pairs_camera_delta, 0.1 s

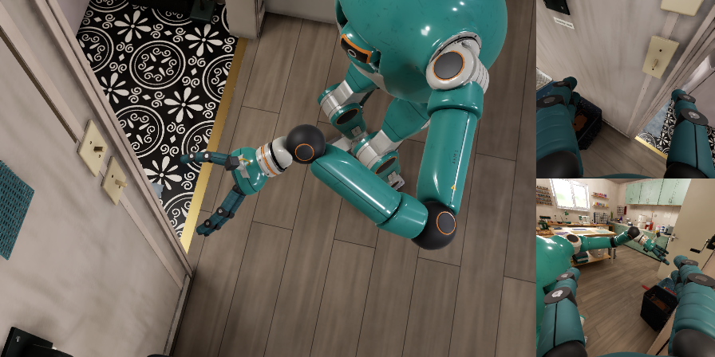R -155 -426 1324, 58 78 -24, -80 49 -35, 126, tips 0 -75 146, 12 74 147, -12 74 147. L -135 28 1276, -86 38 32, -28 -90 32, 126, tips 0 75 145, 12 -74 147, -12 -74 147. Camera 2309, -2 -36 -93

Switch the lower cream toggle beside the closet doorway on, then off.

R: position x=+0 y=+0 z=+0 | L: position x=-39 y=+16 z=+20 rotation rx=-0.8 ry=-1.0 rz=-0.7
